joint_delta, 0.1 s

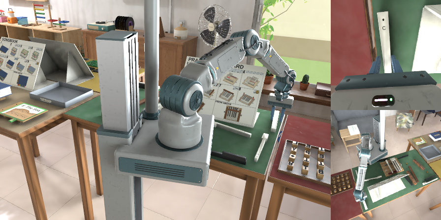R joints -60 67 -18 62 20 54 143, 474 516 803, -1 -1 -100, -98 21 0, 31. Torso joints 540. Base. Camera 173 -821 1431, -18 89 -43, 98 21 2

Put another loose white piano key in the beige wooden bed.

R500499500501500499500470
